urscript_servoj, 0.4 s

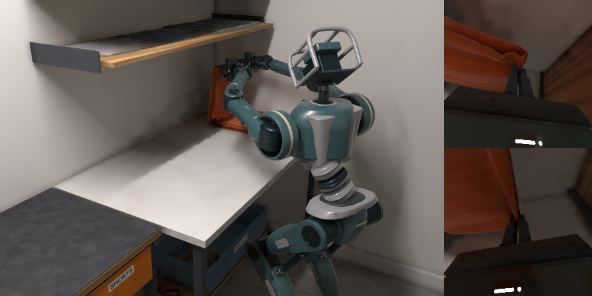R joints 103 17 -97 35 -115 21 -58, 838 -212 1112, 98 9 -15, 15 7 99, 6. L joints 99 -6 -84 44 17 -47 -14, 765 -53 1116, 99 -9 -7, 7 4 100, 5. Torso joints 255. Base. Camera -1036 1204 1595, 76 -53 -39, -57 -82 1
servoj([1.7988, 0.2995, -1.6927, 0.6053, -2.0085, 0.3679, -1.0204]) # right
rq_move(241) # right
servoj([1.7246, -0.0983, -1.4741, 0.7617, 0.3012, -0.8154, -0.2449]) # left
rq_move(242) # left
set_torso([0.255])
set_base([0.000, 0.000, 0.0000])

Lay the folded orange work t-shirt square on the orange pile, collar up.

servoj([1.8034, 0.3482, -1.7071, 0.6921, -2.0639, 0.3880, -0.9558]) # right
rq_move(243) # right
servoj([1.7157, -0.0893, -1.4699, 0.8083, 0.3005, -0.8627, -0.2290]) # left
rq_move(244) # left
set_base([0.000, 0.000, -0.0005])
